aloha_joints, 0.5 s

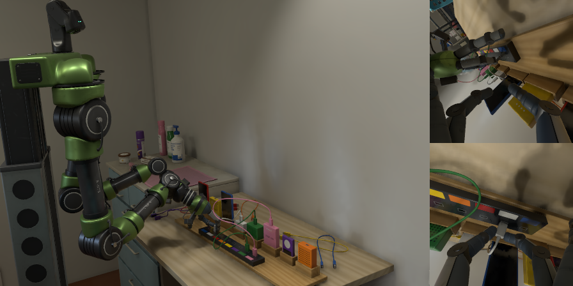R joints -44 -3 112 -53 -82 -83, 487 15 60, 49 19 -85, -63 75 -20, 55, tips 0 -16 146, 12 104 128, -12 9 143. L joints 8 -21 129 16 -69 -93, 459 131 107, 50 -76 -42, 41 63 -65, 66, tips 0 20 145, 12 -104 128, -12 -21 146. Torso joints 558. Base. Camera 161 -1550 748, 21 95 -23, 97 -23 -5
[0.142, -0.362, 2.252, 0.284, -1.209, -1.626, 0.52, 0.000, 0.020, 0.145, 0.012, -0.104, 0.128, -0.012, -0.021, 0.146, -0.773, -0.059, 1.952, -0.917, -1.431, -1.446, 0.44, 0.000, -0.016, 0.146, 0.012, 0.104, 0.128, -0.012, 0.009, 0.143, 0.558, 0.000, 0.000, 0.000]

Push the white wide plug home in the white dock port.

[0.142, -0.362, 2.251, 0.283, -1.209, -1.626, 0.52, 0.000, 0.020, 0.145, 0.012, -0.103, 0.128, -0.012, -0.022, 0.146, -0.803, -0.093, 1.926, -0.990, -1.368, -1.365, 0.31, 0.000, 0.004, 0.136, 0.012, 0.104, 0.128, -0.012, -0.013, 0.129, 0.558, 0.000, 0.000, 0.000]
